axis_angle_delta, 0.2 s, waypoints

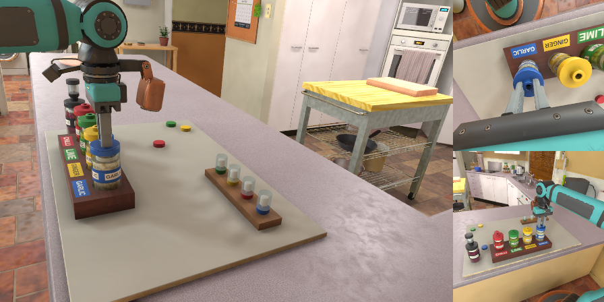R 408 114 160, 1 0 -100, -8 100 0, 19. Camera 345 -563 432, 42 82 -40, 90 -42 9

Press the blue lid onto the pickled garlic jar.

position: 0.0 0.0 -0.3; gripper: 0.0
